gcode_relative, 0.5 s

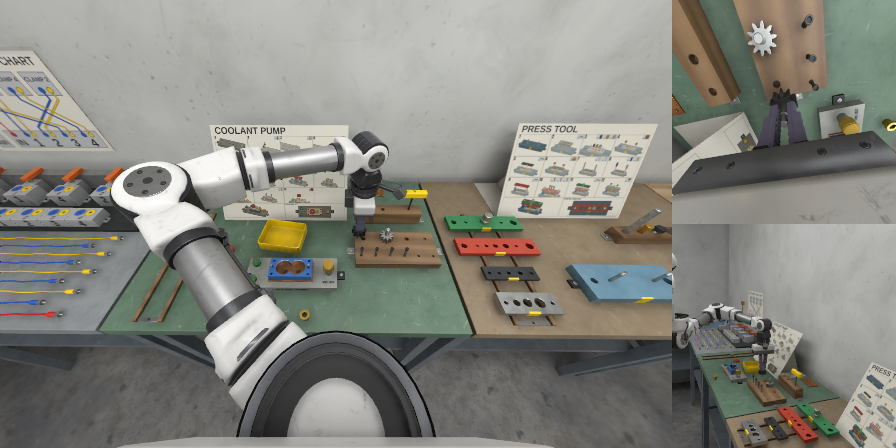R 663 -67 105, 0 0 -100, -100 2 0, 11. Base. Head 0 49. Camera 248 -1 576, 66 0 -75, 0 -100 0

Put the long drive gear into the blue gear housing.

G91 G1 X-55.4 Y108.1 Z11.5 A0.0 B0.0 C0.0 S0.0
